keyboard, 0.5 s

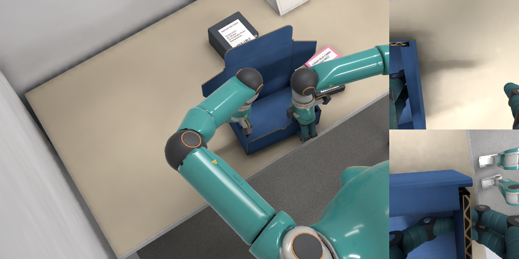R 181 1511 793, 3 100 -9, 39 -9 -92, 0, tips 0 -7 127, 12 8 129, -12 9 129. L -39 1446 757, -29 95 -13, -89 -32 -33, 122, tips 0 75 145, 12 -63 150, -12 -65 150. Base. Camera 2315, -8 88 47, 100 9 0

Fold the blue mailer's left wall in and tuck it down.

R> r1 L> a24 r35 s12 i4 q2 l8 z4 index 0 -12 -4 middle 0 -10 -3
